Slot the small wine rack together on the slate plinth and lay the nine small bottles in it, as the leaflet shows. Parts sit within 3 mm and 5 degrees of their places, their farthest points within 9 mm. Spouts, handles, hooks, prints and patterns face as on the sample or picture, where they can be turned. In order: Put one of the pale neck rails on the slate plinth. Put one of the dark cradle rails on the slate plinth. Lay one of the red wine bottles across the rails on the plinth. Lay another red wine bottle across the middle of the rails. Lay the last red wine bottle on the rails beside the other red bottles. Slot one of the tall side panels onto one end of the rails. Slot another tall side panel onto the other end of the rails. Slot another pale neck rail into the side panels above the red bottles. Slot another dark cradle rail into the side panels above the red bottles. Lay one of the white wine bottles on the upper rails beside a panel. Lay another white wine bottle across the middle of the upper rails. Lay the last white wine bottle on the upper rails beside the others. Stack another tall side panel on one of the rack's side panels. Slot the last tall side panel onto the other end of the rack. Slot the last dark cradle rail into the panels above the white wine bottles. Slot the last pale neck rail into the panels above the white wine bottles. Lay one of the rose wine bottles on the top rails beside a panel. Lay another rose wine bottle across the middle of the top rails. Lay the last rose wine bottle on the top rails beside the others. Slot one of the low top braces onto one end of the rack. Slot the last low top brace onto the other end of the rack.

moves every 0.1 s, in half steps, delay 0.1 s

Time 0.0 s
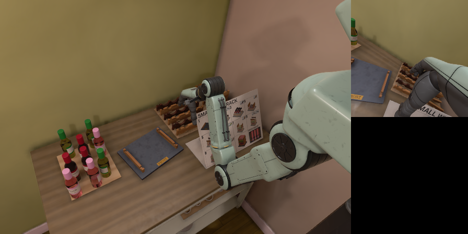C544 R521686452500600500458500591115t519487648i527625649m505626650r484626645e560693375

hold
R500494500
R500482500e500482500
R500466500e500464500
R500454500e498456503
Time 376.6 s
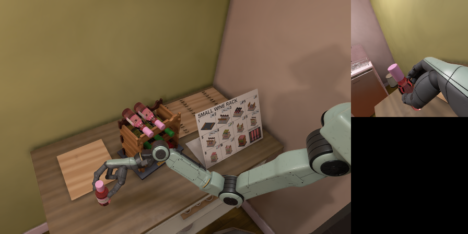C544 R440709365458559432410484541038t518528648i530586650m508584649r487551567e567720373

R527436551530488516500
R528438552530488516500
R531438555530488516500
R532436557530488516500
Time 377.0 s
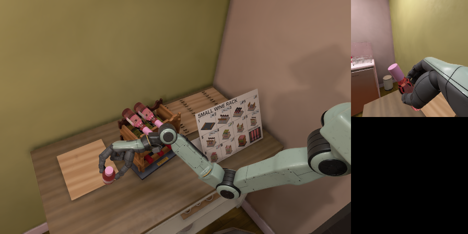C544 R446696377456569443410465527038t519528648i530586650m508584649r487551567e565717379

R532438557530488516500
R531438558529488517500
R532442560527490516500
R534442561529490514500
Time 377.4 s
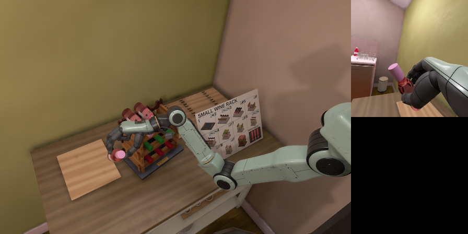C544 R453682391451575456414450509038t519527648i530586650m508584649r487551567e563713387

R536444561530488516500
R536446561530488516500
R538448563530490516500
R542452567532490514500
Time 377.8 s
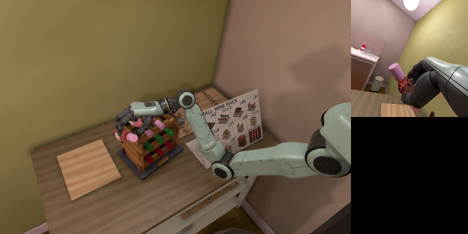C544 R460670405445578470421440489038t520527648i530586650m508584649r487551567e562708397

R544460573530490513500
R550474579529492511500
R554490584529494509500
R556502584527494506500
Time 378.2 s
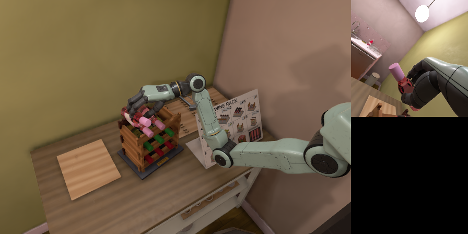C544 R470662422439577484429437469038t520527648i530586650m508584649r487551567e564703408

R555512582525494504500
R555522582524494503500
R555528579524496503500t502533489r500501500
R550534571522496504500
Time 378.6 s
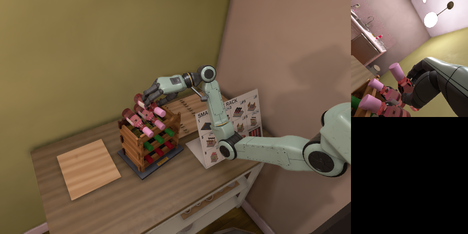C544 R482665441436577497433442453038t520527648i530586650m508584649r487551567e572702417

R541540557520494501500
R526544538514496501500
R513544518508498500500
R504536504
